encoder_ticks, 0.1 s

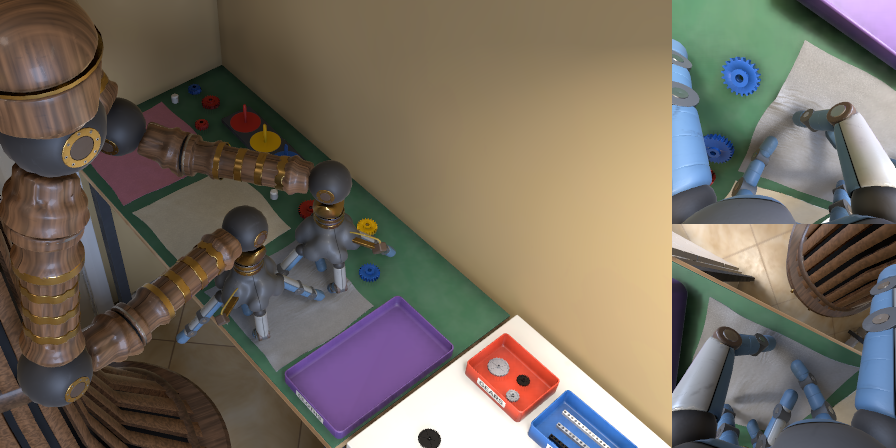R joints -23 -18 -4 109 -1 -90 -62, 360 -91 796, 0 0 -100, 3 100 0, 38, tips 0 -29 176, 143 0 160, 0 28 177, -143 0 160. L joints -9 13 -29 78 6 -89 125, 543 -45 796, 0 0 -100, -3 -100 0, 38, tips 0 30 176, 145 0 158, 0 -28 176, -143 0 160. Torso joints 575. Base. Camera 46 -1104 2297, 29 59 -75, 91 -41 3
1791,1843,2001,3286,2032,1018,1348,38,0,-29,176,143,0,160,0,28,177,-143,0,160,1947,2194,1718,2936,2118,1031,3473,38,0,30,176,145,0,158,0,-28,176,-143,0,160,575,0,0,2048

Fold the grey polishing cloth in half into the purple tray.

1792,1842,2002,3282,2032,1022,1347,16,0,-21,173,135,0,166,0,12,170,-135,0,166,1947,2195,1718,2933,2118,1033,3474,7,0,17,170,138,0,165,0,-7,165,-135,0,166,574,0,0,2048
